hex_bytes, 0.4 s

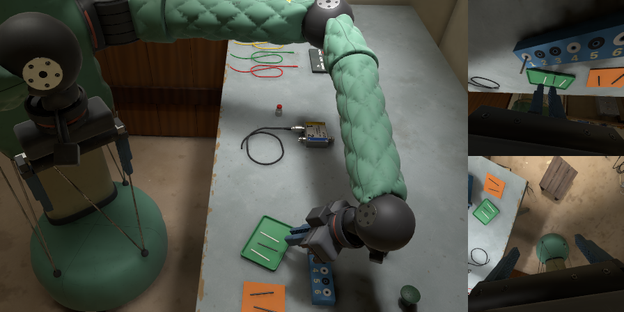R -212 431 381, 0 100 0, -81 0 -58, 110. L 119 657 441, -54 75 38, -57 0 -82, 11. Camera 713, 0 70 71, 100 0 0

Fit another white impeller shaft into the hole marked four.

7FD7FE7FE8008008000007727EE9ED7ED7FD7EEE61
